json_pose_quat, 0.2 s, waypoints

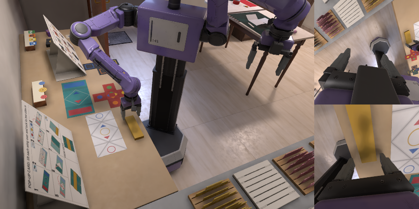R 400 -91 841, -1 0 -100, 66 -75 -1, 75. L 427 425 1304, 0 0 -100, 0 -100 0, 94. Base. Camera 1204 221 1726, -72 -16 -68, -29 95 8
{"right": {"position": [0.400, -0.091, 0.841], "rotation": [0.002, -0.935, -0.354, 0.002], "gripper": 0.075}, "left": {"position": [0.427, 0.425, 1.304], "rotation": [0.000, 1.000, 0.000, 0.000], "gripper": 0.094}, "base": [0.000, 0.000, 0.000]}

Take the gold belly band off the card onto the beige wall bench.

{"right": {"position": [0.425, -0.072, 0.841]}}
